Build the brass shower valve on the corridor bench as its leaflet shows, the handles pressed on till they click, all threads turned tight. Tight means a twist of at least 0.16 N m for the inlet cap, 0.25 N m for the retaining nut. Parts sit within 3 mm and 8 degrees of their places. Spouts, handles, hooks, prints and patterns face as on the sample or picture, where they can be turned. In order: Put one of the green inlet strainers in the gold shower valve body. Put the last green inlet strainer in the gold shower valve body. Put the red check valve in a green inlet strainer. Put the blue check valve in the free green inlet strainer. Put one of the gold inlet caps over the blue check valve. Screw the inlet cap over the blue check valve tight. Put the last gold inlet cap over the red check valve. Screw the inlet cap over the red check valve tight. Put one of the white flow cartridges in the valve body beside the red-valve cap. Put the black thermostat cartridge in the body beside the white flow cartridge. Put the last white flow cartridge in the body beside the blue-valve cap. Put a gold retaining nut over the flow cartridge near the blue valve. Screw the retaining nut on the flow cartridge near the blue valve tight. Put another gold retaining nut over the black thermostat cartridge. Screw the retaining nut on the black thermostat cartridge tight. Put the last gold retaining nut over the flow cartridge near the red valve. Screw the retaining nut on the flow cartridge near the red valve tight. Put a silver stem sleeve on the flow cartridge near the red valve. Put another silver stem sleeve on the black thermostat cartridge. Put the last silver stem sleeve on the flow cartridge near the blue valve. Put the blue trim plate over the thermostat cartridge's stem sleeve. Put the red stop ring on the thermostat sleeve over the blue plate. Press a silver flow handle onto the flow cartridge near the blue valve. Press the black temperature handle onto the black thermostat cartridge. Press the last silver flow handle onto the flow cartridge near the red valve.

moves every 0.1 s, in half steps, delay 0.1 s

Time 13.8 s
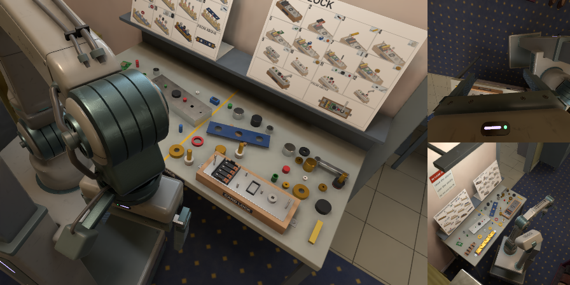C548 R489606297500600500404500527110e428546360

hold
B500500503
B500500510
B500500521
B500500533
R501500502 B500500544
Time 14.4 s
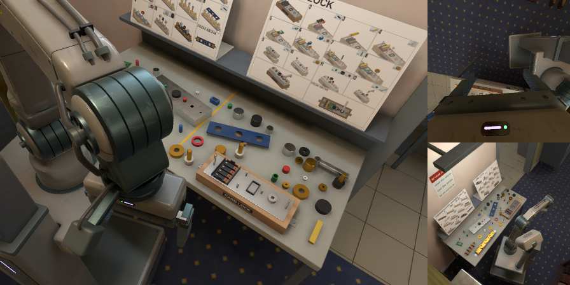C548 R490605299500600500403500524110e428546361

B500500553
B500500561
B500500568
B500500574
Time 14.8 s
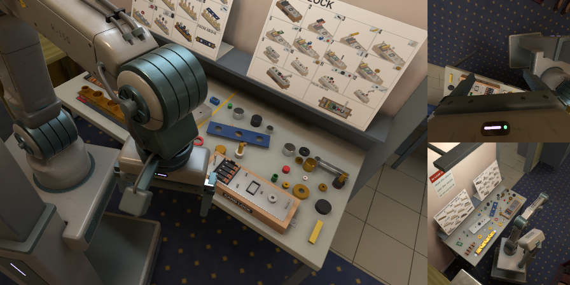C548 R498606311500600500401500510110e427546363

R501500502 B500500579
B500500583
B500500586
B500500586
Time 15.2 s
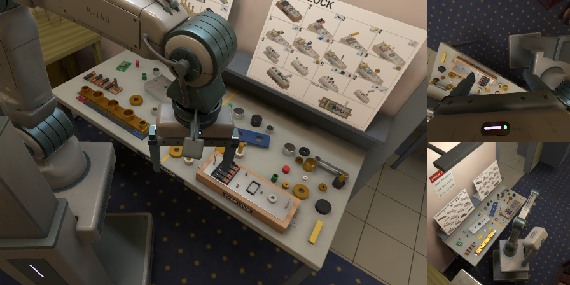C548 R506606331500600500401500488110e426546366

B500500585
B500500583
B500500581
B500500576
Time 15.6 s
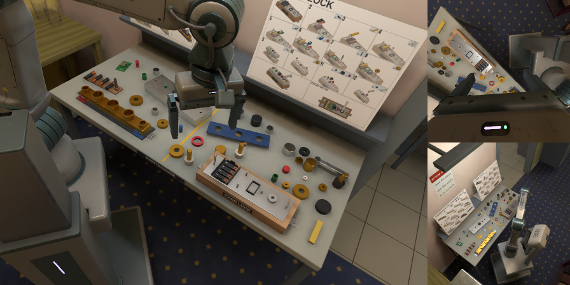C548 R510606355500600500406500465110e423546370

B500500569
B500500561
B500500552
B500500543
